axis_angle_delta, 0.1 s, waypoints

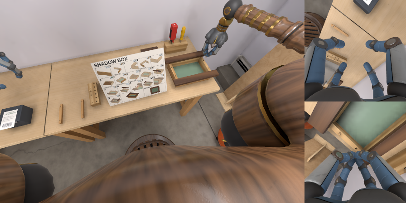R 632 -577 134, 0 0 -100, 100 2 0, 2, tips 0 -11 179, 11 0 179, 0 11 179, -11 0 179. L 596 559 304, 0 0 -100, 16 99 0, 85, tips 0 53 179, 53 0 179, 1 -52 178, -52 0 178. Base. Camera 94 -16 743, 41 -11 -91, -26 -97 0

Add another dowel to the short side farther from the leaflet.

right position: 0.2 0.0 -1.0; gripper: 0.0; thumb: 0.0 0.8 -0.5; index: -1.3 0.0 -0.8; middle: 0.0 -1.1 -0.6; ring: 1.4 0.0 -0.8
left position: 0.0 0.0 0.0; rotation: -0.46 -0.23 -0.86 0.3; gripper: 8.6; thumb: 0.0 0.0 0.0; index: 0.0 0.0 0.0; middle: 0.1 0.0 0.0; ring: 0.0 0.0 0.0
base: 0.0 0.0 0.0
